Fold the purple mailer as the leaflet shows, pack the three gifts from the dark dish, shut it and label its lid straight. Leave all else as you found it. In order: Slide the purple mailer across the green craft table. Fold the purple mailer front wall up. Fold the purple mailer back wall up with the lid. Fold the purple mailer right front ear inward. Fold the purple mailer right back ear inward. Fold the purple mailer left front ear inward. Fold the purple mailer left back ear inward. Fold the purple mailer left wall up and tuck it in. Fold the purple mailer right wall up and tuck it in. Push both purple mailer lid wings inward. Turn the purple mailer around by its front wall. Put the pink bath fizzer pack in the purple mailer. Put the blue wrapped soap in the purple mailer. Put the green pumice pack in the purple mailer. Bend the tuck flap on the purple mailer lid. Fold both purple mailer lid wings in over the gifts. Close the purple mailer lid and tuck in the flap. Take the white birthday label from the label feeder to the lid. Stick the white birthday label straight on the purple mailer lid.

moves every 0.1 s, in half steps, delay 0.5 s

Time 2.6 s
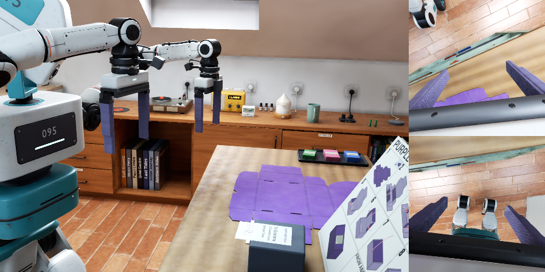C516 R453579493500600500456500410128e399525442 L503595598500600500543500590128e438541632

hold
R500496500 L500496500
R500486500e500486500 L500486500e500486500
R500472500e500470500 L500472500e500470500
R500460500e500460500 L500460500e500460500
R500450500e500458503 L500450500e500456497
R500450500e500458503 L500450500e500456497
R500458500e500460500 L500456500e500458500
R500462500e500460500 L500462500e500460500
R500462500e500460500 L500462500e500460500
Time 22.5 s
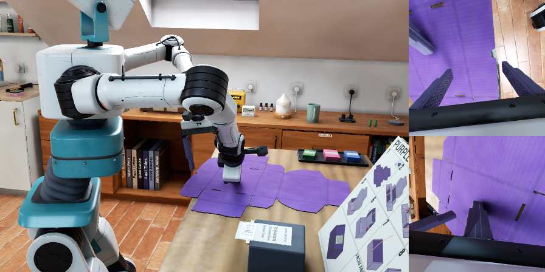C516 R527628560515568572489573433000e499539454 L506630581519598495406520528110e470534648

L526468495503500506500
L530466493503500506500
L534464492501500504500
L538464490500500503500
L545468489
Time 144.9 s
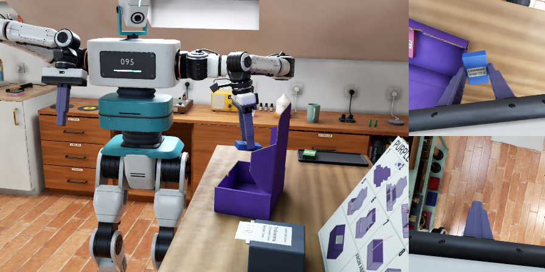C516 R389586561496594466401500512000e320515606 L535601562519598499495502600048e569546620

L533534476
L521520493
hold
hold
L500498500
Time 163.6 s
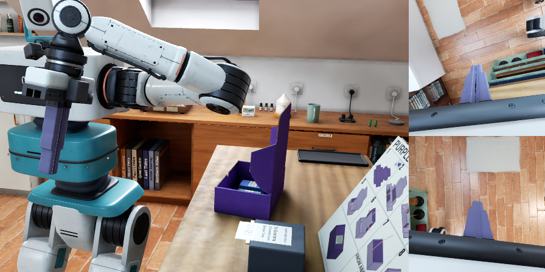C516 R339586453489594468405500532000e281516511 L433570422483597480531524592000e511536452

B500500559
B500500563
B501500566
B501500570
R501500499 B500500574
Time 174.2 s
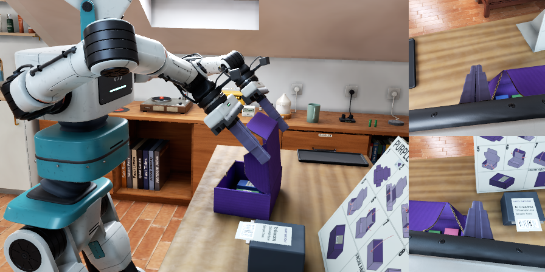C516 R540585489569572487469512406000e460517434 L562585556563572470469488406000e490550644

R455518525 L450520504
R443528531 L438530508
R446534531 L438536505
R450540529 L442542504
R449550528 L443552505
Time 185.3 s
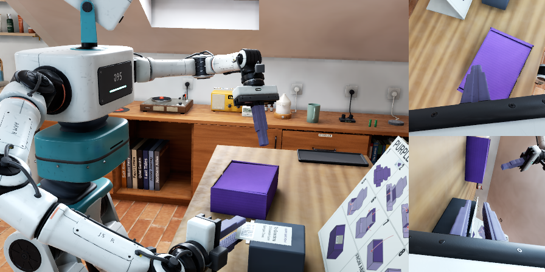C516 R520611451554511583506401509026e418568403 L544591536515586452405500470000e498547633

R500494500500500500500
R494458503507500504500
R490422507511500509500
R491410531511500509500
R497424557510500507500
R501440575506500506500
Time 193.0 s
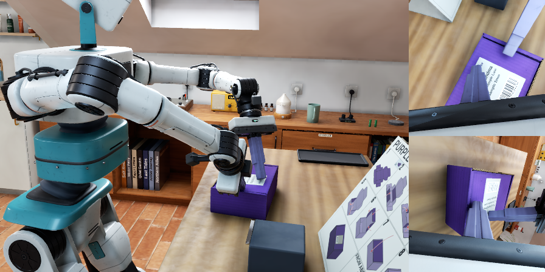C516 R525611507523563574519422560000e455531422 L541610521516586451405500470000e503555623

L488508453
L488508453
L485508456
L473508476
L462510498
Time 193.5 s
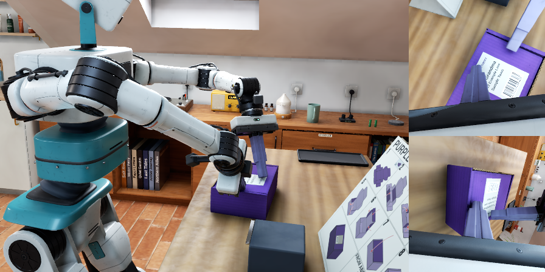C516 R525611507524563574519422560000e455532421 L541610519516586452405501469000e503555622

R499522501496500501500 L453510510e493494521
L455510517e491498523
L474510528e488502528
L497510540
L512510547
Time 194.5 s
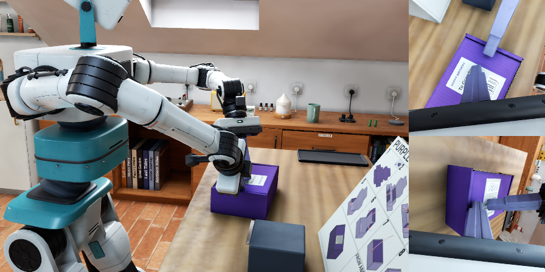C516 R525611507524563574518422560000e455531421 L531611520516585450405500470000e502555626

L457510522
L455512517
L465510495
L475510474
L481510457
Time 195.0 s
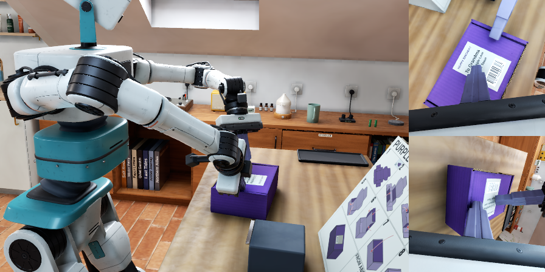C516 R525611507524563574518422560000e455531421 L529611529516586451405501470000e497555634

L485510453
L486510452e522500459
R499516501497500503540 L489508455
R493482499499500504540 L493498467
R483444491499500504540 L499482490499500501540
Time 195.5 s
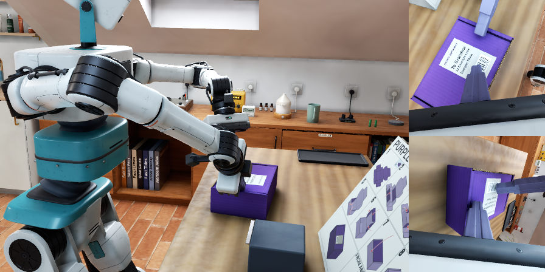C516 R525611507524563574518423561000e455531422 L522611525517586452405501469000e498555632

R466422477499500501540 L504448518499500501540
R449422466500500500533e431466458 L504422544500500500540
R445428461e421492448 L499422562500500500540
R448434461e423500453 L492432572500500500537
R455444466e434504464 L488438576
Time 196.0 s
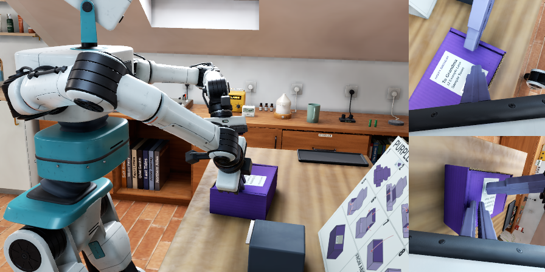C516 R523603505523564573519423561038e453526421 L520609518515587452405500470000e502554625

R463458474e449506474 L487442575
R480478486e473504487 L490452564
Re494502497 L493462549
L496480527
L499494510
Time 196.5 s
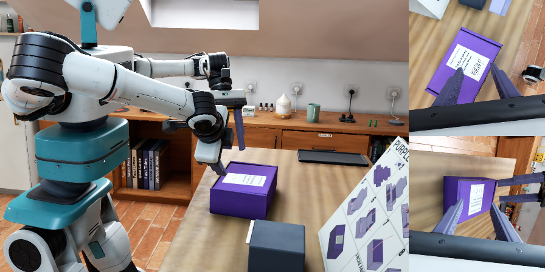C516 R510585495524564573519423561060e433522409 L518589536516586452405500469060e494546639

hold
hold
hold
hold
hold
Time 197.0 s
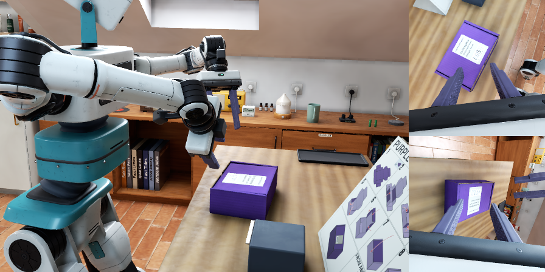C516 R508584494523564573520423561060e430522408 L516582545515587452405500470060e487544647

hold
hold
hold
hold
hold
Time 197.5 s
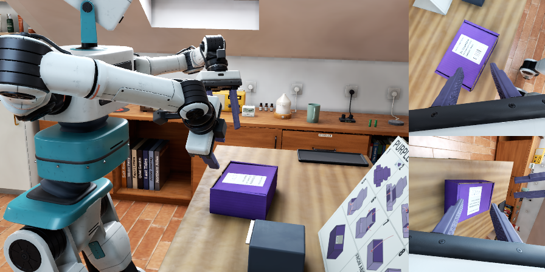C516 R508584494523564573520423561060e430522408 L516582545515587452405500469060e487544647

hold
hold
hold
hold
hold
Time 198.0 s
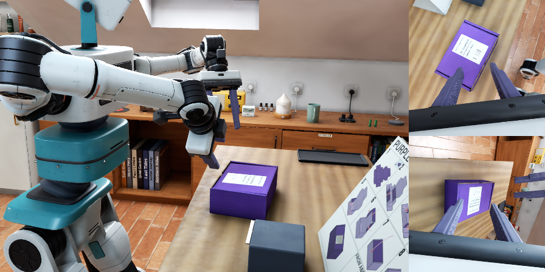C516 R508584494523564573520423561060e430522408 L516582545515587452405500469060e487544647

done
